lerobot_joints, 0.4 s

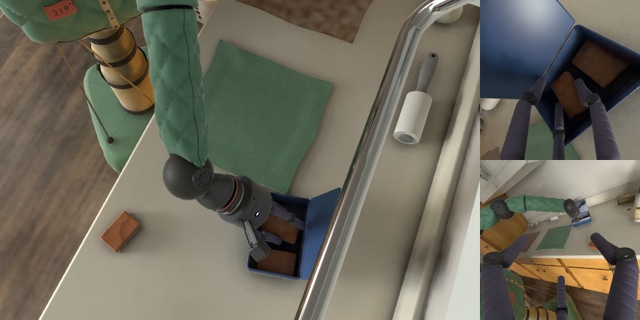R joints 35 19 20 96 62 77 32, 516 -247 296, 35 92 -18, 93 -34 10, 102. L joints -2 81 2 43 104 -54 75, 810 233 43, 40 55 -73, 53 -79 -30, 54. Torso joints 328. Camera 916 115 802, -32 11 -94, 36 93 -2
{"right_j1.pos": 34.9, "right_j2.pos": 19.0, "right_j3.pos": 19.7, "right_j4.pos": 95.7, "right_j5.pos": 61.7, "right_j6.pos": 77.2, "right_j7.pos": 31.7, "right_grip.pos": 100, "left_j1.pos": -2.5, "left_j2.pos": 80.7, "left_j3.pos": 1.6, "left_j4.pos": 43.4, "left_j5.pos": 103.6, "left_j6.pos": -53.6, "left_j7.pos": 74.7, "left_grip.pos": 53, "t1.pos": 327.9}

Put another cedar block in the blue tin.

{"right_j1.pos": 34.9, "right_j2.pos": 19.0, "right_j3.pos": 19.7, "right_j4.pos": 95.7, "right_j5.pos": 61.7, "right_j6.pos": 77.2, "right_j7.pos": 31.7, "right_grip.pos": 100, "left_j1.pos": -2.3, "left_j2.pos": 81.5, "left_j3.pos": 1.6, "left_j4.pos": 42.8, "left_j5.pos": 103.3, "left_j6.pos": -53.3, "left_j7.pos": 74.9, "left_grip.pos": 68, "t1.pos": 327.9}
